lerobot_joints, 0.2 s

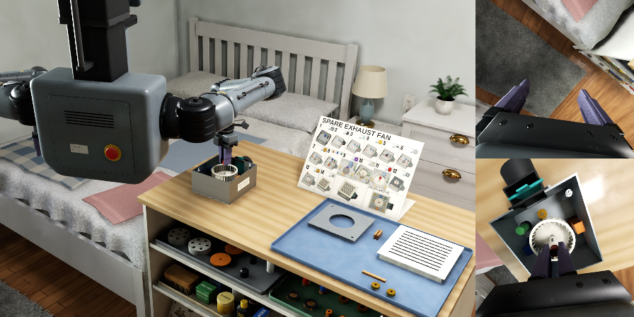R joints 96 30 -115 86 -69 7 2, 537 -207 127, -1 -1 -100, -60 -80 1, 17. L joints 103 83 -109 128 -84 -3 -46, 331 401 182, 1 0 -100, 0 -100 0, 94. Torso joints 490. Base. Camera -1196 -618 1004, 88 18 -44, 21 -98 2
{"right_j1.pos": 96.2, "right_j2.pos": 30.4, "right_j3.pos": -115.2, "right_j4.pos": 85.8, "right_j5.pos": -68.9, "right_j6.pos": 7.1, "right_j7.pos": 2.4, "right_grip.pos": 18, "left_j1.pos": 103.2, "left_j2.pos": 83.2, "left_j3.pos": -109.3, "left_j4.pos": 128.1, "left_j5.pos": -84.0, "left_j6.pos": -2.9, "left_j7.pos": -45.7, "left_grip.pos": 100, "t1.pos": 490.0, "forward.pos": 0.0, "left.pos": 0.0, "turn_left.pos": 0.0}

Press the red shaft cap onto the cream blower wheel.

{"right_j1.pos": 93.8, "right_j2.pos": 29.0, "right_j3.pos": -115.7, "right_j4.pos": 83.2, "right_j5.pos": -67.0, "right_j6.pos": 6.0, "right_j7.pos": 1.6, "right_grip.pos": 0, "left_j1.pos": 103.2, "left_j2.pos": 83.2, "left_j3.pos": -109.3, "left_j4.pos": 128.1, "left_j5.pos": -83.8, "left_j6.pos": -2.9, "left_j7.pos": -45.8, "left_grip.pos": 100, "t1.pos": 490.1, "forward.pos": 0.1, "left.pos": -0.2, "turn_left.pos": 0.0}
